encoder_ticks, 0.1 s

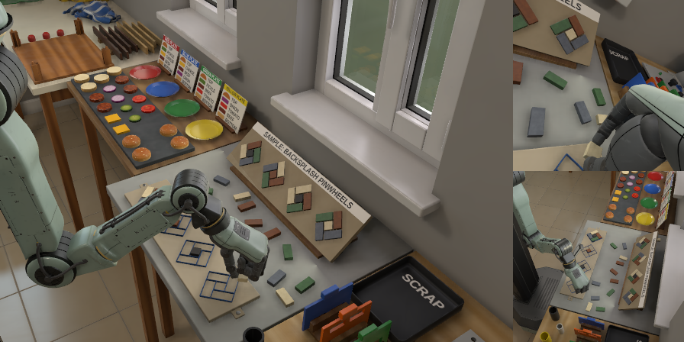R joints 28 -2 128 -6 -94 6, 458 -205 58, -8 3 -100, 80 -60 -8, 8, tips 19 36 148, 21 75 150, 8 52 83, -13 50 74. Torso joints 669. Base. Camera 51 -879 930, 44 67 -60, 84 -54 1
2367,2031,3502,1980,974,2117,8,19,36,148,21,75,150,8,52,83,-13,50,74,669,0,0,2048

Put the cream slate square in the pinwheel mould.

2330,1982,3547,1917,946,2193,0,20,39,148,21,72,149,8,52,83,-13,49,74,669,0,0,2048
